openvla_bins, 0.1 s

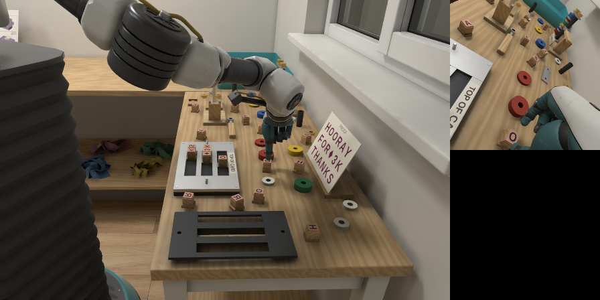R 115 3 891, -2 89 46, 13 -46 88, 15, tips 15 26 125, 15 68 126, 7 43 74, -10 41 65, -21 39 60. Base. Camera 473, 2 -89 -46

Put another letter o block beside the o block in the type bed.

128 133 131 128 128 128 38 128 128 128 128 128 128 128 128 128 128 128 128 128 128 128 128 128 128
